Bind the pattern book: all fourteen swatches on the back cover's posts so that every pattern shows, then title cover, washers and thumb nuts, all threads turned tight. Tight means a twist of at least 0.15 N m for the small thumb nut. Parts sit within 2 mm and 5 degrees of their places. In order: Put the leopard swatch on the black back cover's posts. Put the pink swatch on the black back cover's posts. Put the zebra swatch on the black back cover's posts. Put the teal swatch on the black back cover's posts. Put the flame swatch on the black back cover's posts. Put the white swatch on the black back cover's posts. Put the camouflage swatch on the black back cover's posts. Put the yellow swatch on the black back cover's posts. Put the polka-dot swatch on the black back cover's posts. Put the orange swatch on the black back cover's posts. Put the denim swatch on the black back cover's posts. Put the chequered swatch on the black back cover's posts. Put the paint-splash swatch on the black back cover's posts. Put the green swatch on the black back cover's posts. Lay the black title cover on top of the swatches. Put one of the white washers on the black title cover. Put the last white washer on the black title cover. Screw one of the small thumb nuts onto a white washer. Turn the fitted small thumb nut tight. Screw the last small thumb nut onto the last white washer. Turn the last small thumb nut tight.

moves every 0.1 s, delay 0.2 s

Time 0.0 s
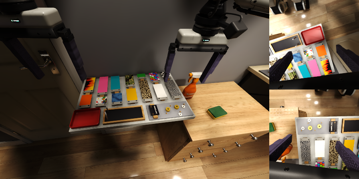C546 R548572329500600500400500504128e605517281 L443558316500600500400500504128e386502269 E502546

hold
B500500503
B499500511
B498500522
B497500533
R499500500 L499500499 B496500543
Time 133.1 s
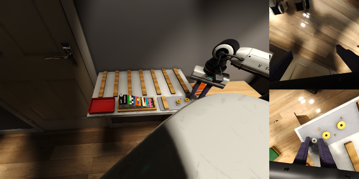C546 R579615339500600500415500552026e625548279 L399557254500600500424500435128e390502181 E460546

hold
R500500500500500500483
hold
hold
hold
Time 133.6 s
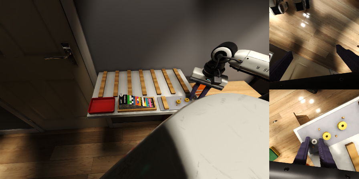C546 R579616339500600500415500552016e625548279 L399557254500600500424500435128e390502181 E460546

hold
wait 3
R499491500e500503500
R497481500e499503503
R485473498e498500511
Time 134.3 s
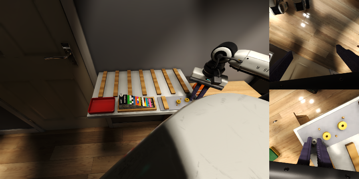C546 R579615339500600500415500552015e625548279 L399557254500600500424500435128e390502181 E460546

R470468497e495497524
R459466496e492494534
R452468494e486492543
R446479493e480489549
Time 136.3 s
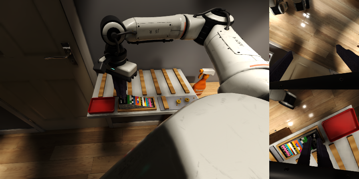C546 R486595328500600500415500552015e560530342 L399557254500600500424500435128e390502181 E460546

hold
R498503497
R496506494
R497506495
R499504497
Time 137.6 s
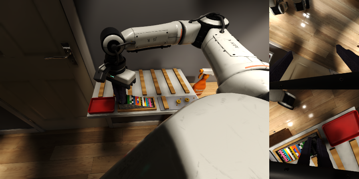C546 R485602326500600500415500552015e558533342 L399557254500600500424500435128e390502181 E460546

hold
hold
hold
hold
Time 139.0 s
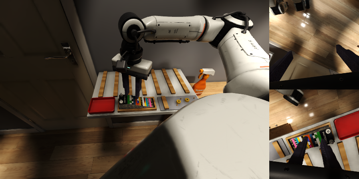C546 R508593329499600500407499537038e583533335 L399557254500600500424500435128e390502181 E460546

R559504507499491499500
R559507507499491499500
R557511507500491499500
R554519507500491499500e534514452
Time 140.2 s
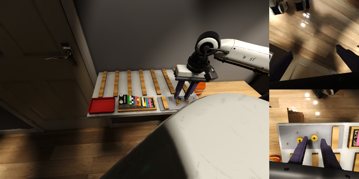C546 R558606335500600500400500510038e621545295 L399557254500600500424500435128e390502181 E460546

R500507500500500500494
R500514500
R500516500
R500515500
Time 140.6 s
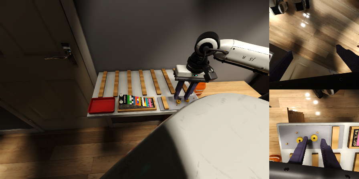C546 R558609335500600500400500510032e621544295 L399557254500600500424500435128e390502181 E460546

R500512499
R500509500
hold
R500501500
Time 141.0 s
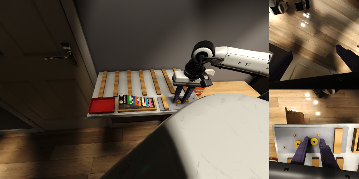C546 R558614335500600500400500510032e621544295 L399557254500600500424500435128e390502181 E460546

R500500500500500500481
hold
hold
hold
hold
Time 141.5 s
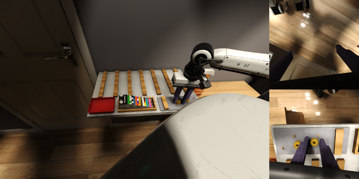C546 R558615335500600500400500510027e621544295 L399557254500600500424500435128e390502181 E460546

hold
R500500500500500500492
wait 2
R500491500
R497482500
R486475501500497500500e494502514
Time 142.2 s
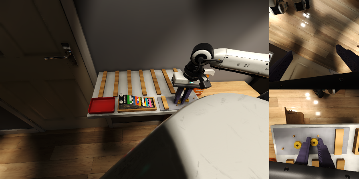C546 R558614335500600500400500510021e621544295 L399557254500600500424500435128e390502181 E460546

R473471502500494500500e486500529
R463467502500491500500
R456467502499490500500
R449476503499490500500
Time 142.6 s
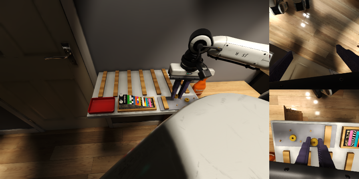C546 R547600335500600501400500501021e616543306 L399557254500600500424500435128e390502181 E460546

R444488504500490500500
R442496503500490500500
R441500503500490501500
R440501504500490501500e447487531
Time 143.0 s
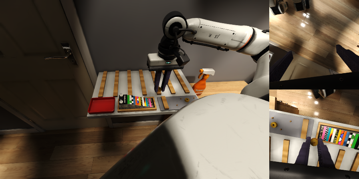C546 R520594337501600499401501483021e596536327 L399557254500600500424500435128e390502181 E460546

R441501504501490501500e446487525
R442501504501491502500e446492519
R446502504500491501500e449496514
R458501503500493501500e461496508
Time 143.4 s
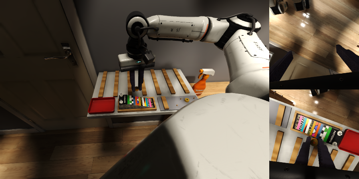C546 R493594339501600499405501469021e571532339 L399557254500600500424500435128e390502181 E460546

R472501502501495501500
R486500502
hold
R500500501500500501500
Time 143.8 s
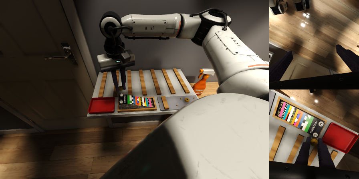C546 R483594339501600500407501463021e557530342 L399557254500600500424500435128e390502181 E460546

hold
R501500500
R502502496
R503504493
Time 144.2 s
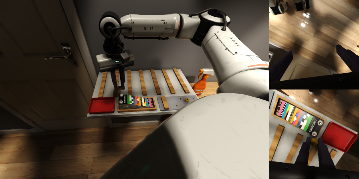C546 R483594339500600500407500463021e558530342 L399557254500600500424500435128e390502181 E460546

R503505493
R503505495
R502504498
R500504499
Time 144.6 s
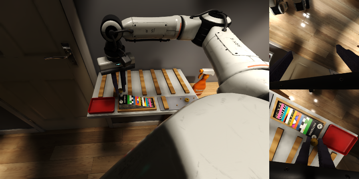C546 R484596337500600500407500463021e559531342 L399557254500600500424500435128e390502181 E460546

R500504500
R500505500
R500507500
R500508500
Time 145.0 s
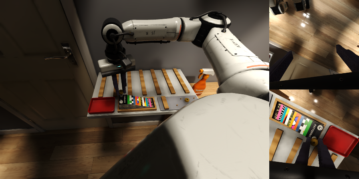C546 R484598336500600500407500463021e559532342 L399557254500600500424500435128e390502181 E460546

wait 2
R500502500
hold
R500502500500504500500
R500502500500522500500
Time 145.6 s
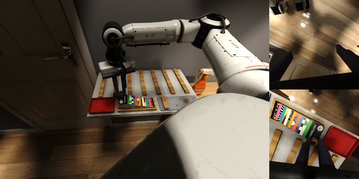C546 R484600336500600500407500463020e559533342 L399557254500600500424500435128e390502181 E460546

R500502500500541500500
R500502500500549500500e500498500
R500502500500551500500
R500502500500551500500
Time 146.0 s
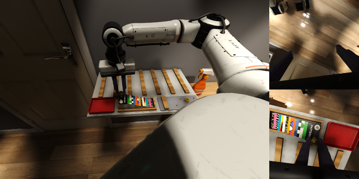C546 R484600336500600500400500505020e559532342 L399557254500600500424500435128e390502181 E460546

R500502500500551500500
R500502500500552500500e500496499
R500502500500552500500
R500502500500551500500
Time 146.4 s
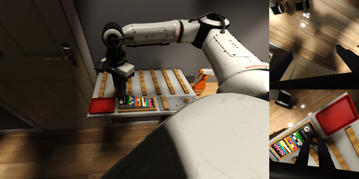C546 R484600336500600500440500580020e559531342 L399557254500600500424500435128e390502181 E460546

R500502500500551500500
R500502500500551500500
R500502500500551500500e501497500
R500502500500552500500
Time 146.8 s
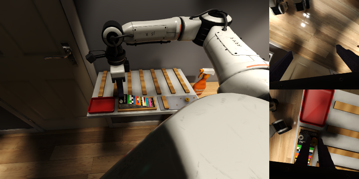C546 R484599336500600500504500600020e559531342 L399556254500600500424500435128e390502181 E460546

R500502500500552500500
R500502500500551500500
R500502500500551500500e500496499
R500502500500551500500
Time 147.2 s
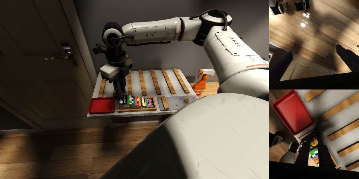C546 R484600336500600500574500568020e559530342 L399557254500600500424500435128e390502181 E460546

R500502500500551500500
R500502500500551500500
R500502500500551500500
R500502500500551500500
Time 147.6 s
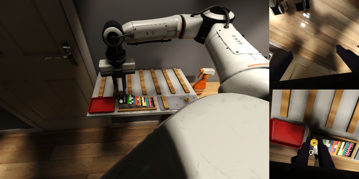C546 R484599336500600500600500496020e559528341 L399556254500600500424500435128e390502181 E460546

R500502500500552500500e499497500
R500502500500552500500
R500502500500547500500
R500502500500529500500
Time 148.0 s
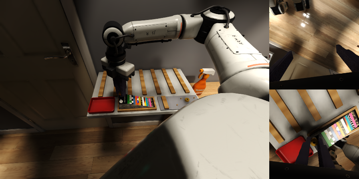C546 R484600336500600500568500426020e559528341 L399557254500600500424500435128e390502181 E460546

hold
R500502500499502500500
hold
hold
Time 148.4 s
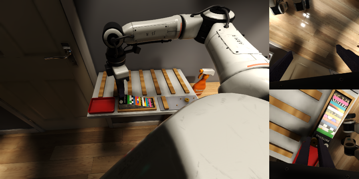C546 R484600336500600500538500407020e559528341 L399557254500600500424500435128e390502181 E460546

R500502500500500500510
R500502500500500500508
hold
hold
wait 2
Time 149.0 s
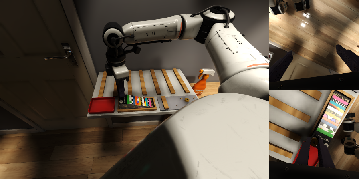C546 R484600336500600500537500407024e559528341 L399557254500600500424500435128e390502181 E460546

R500499500500496500500
R500499500500477500500e499498500
R500500500500458500500
R500500500500450500500
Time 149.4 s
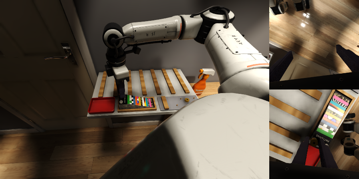C546 R484601336500600500544500410028e559528341 L399557254500600500424500435128e390502181 E460546

R500500500500448500500
R500500500500448500500e500501500
R500500500500448500500
R500499500500448500500
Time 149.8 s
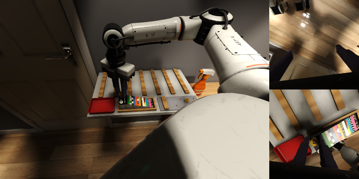C546 R484601336500600499594500466028e559530342 L399557254500600500424500435128e390502181 E460546

R500500500500448501500
R500500500500449501500e501501500
R500500500500449500500
R500500500500448500500
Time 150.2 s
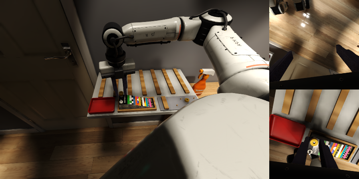C546 R484601336500600500590500544028e559530342 L399557254500600500424500435128e390502181 E460546

R500500500500448500500
R500500501500448500500e500500500
R500500500500448500500
R500500500500448500500
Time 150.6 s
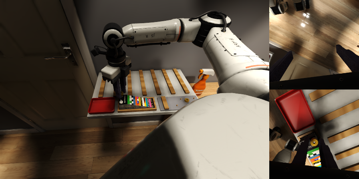C546 R484601336500600500521500598028e559531342 L399557254500600500424500435128e390502181 E460546

R500500500500448500500
R500500500500448500500e501500500
R500500500500448500500
R500500500500448500500
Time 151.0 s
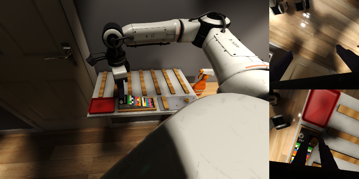C546 R484601336500600500453500588028e559532342 L399557254500600500424500435128e390502181 E460546

R500500500500449500500
R500500500500449500500e501501500
R500500500500448500500
R500500500500448500500
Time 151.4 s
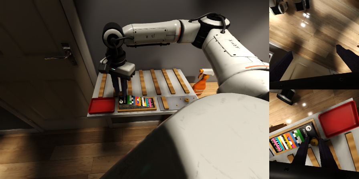C546 R484600336500600500404500528028e559533342 L399557254500600500424500435128e390502181 E460546

R500500500500448500500e500500500
R500500500500448499500
R500500500500448499500
R500500500500448500500
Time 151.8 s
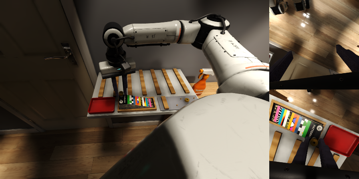C546 R484600336500600500419500442028e559533342 L399557254500600500424500435128e390502181 E460546

R500500500500452500500e501500500
R500500500500471500500
R500499500500490500500
R500500500
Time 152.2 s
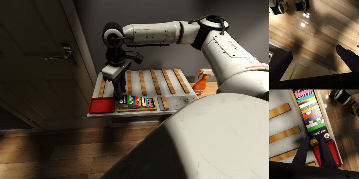C546 R484600336500600500469500405028e559534342 L399557254500600500424500435128e390502181 E460546

R500500500500500500481
hold
hold
hold
